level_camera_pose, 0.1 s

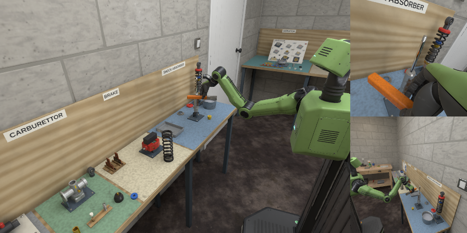R 166 548 1267, -28 96 -6, -13 2 99, 17, tips 15 31 124, 20 65 125, 4 61 125, -12 57 121. Base. Camera 768, -2 48 88, 100 3 0
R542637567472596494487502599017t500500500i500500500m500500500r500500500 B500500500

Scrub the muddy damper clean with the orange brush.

R534639568481598491472504596002t503528489i500484494m501491496r500498499
